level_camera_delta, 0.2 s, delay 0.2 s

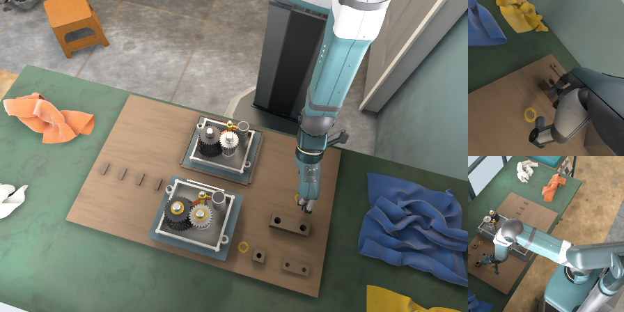R 212 796 238, 0 100 0, -6 0 -100, 25, tips 16 19 107, 16 76 108, 6 44 75. Base. Camera 858, 3 92 40, 100 -3 0

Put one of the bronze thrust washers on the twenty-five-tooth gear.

R499530499500500500498t500501499i500498499m500500499 B500500500
